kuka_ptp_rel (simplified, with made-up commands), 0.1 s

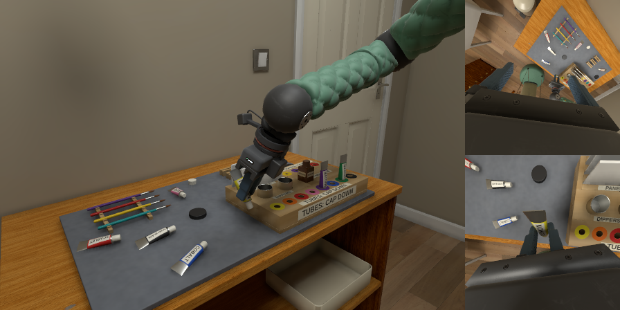R joints 49 58 -85 130 26 -80 89, 575 -235 128, 44 -7 -90, -17 -99 0, 22. L joints 106 20 -90 82 -76 97 -117, 840 -37 625, 0 0 -100, 0 -100 0, 110. Torso joints 874. Camera 327 302 403, 44 -84 -31, -89 -45 -3

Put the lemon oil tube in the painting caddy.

R: PTP_REL {A1 -2.03, A2 2.63, A3 -0.92, A4 1.55, A5 -8.40, A6 1.22, A7 2.38}
R: GRIP(19.6)
L: PTP_REL {A1 0.04, A2 -0.02, A3 0.03, A4 -0.09, A5 0.04, A6 0.06, A7 -0.06}
SET_torso({t1 -1.1})
